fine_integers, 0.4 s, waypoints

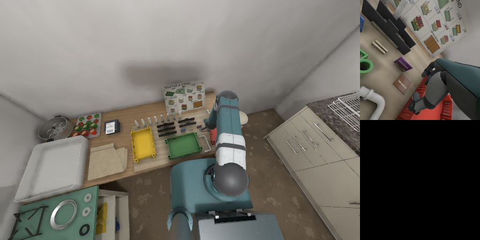R 557 -117 67, -6 -21 -98, 100 6 -8, 32, tips 16 15 108, 16 79 108, 6 43 74. Base. Head -4 58. Camera 9 169 1080, 53 -3 -84, -6 -100 0
55750,-11688,6710,20632,22151,-3018,3162,1551,1457,10781,1577,7888,10814,605,4348,7380,0,0,0,-636,10059

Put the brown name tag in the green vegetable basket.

55806,-11189,542,21581,21194,-1780,3119,1561,1451,10774,1556,7913,10778,603,4346,7412,9,0,2,-636,10059
